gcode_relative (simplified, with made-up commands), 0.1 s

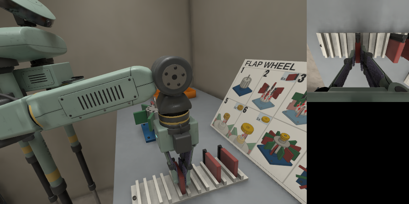R 547 -424 56, 0 -1 -100, 100 -1 0, 11. Base. Camera 464 -685 349, 16 93 -34, 97 -22 -14

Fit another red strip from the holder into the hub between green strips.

G91 G1 X0.0 Y0.0 Z2.9 A0.0 B0.0 C0.0 S0.1
